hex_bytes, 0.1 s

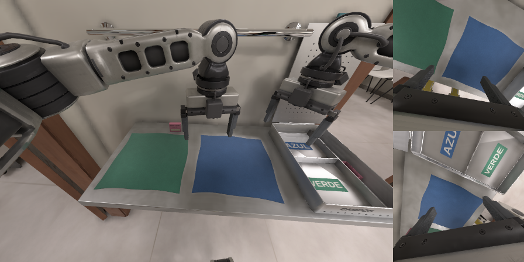R 253 224 289, -8 100 -5, 54 0 -84, 110. L 33 232 278, 0 100 0, 99 0 10, 110. Base. Head -6 39. Camera 370, 0 63 78, 100 0 0

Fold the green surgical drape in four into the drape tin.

7A17BA82A80680083907081C78E81A7F180D8AB070800800800800800
